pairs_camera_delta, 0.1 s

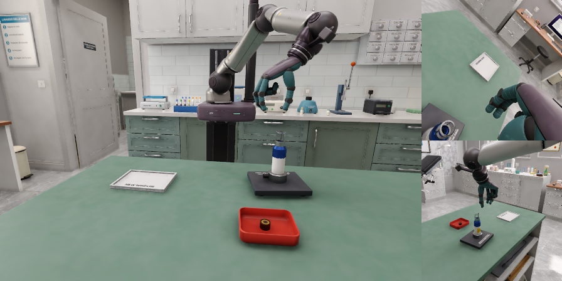R 180 -98 640, 0 97 24, -100 -1 2, 46, tips 15 16 124, 24 77 126, 6 77 125, -10 40 66, -22 40 59. Camera 1131, 1 -97 -25

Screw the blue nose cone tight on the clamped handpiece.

position x=-4 y=-4 z=+12 rotation rx=+0.1 ry=-2.1 rz=-0.5 thumb thumb_x=+0 thumb_y=+0 thumb_z=+0 index index_x=+0 index_y=+0 index_z=+0 middle middle_x=+0 middle_y=+1 middle_z=+0 ring ring_x=+0 ring_y=+0 ring_z=+0 little little_x=+1 little_y=+0 little_z=-1
